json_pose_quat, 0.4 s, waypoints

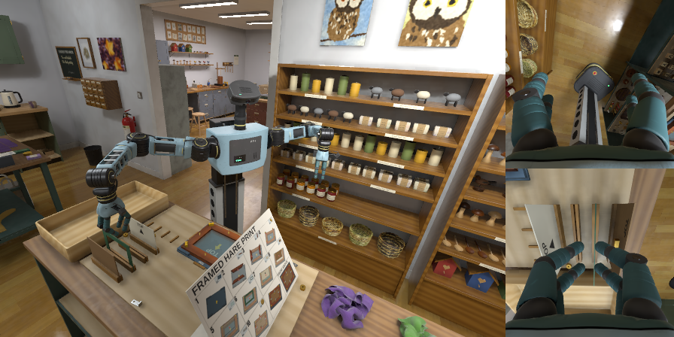R 251 -647 183, -1 4 -100, 43 -90 -4, 14, tips 19 -15 131, 19 15 131, -19 15 131, -19 -15 131. L 318 368 216, 0 0 -100, 67 -74 0, 112, tips 19 66 131, 19 -66 131, -19 -66 131, -19 66 131. Base. Camera 1117 -620 787, -75 50 -42, 54 84 4
{"right": {"position": [0.251, -0.647, 0.183], "rotation": [0.019, -0.975, -0.222, 0.002], "gripper": 0.014, "thumb": [0.019, -0.015, 0.131], "index": [0.019, 0.015, 0.131], "middle": [-0.019, 0.015, 0.131], "ring": [-0.019, -0.015, 0.131]}, "left": {"position": [0.318, 0.368, 0.216], "rotation": [0.001, 0.933, 0.359, -0.001], "gripper": 0.112, "thumb": [0.019, 0.066, 0.131], "index": [0.019, -0.066, 0.131], "middle": [-0.019, -0.066, 0.131], "ring": [-0.019, 0.066, 0.131]}, "base": [0.000, 0.000, 0.000]}

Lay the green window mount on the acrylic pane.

{"right": {"position": [0.241, -0.663, 0.178], "rotation": [0.008, -0.975, -0.221, 0.001], "index": [0.019, 0.016, 0.131], "middle": [-0.019, 0.016, 0.131], "ring": [-0.019, -0.016, 0.131]}, "left": {"position": [0.318, 0.369, 0.216]}}
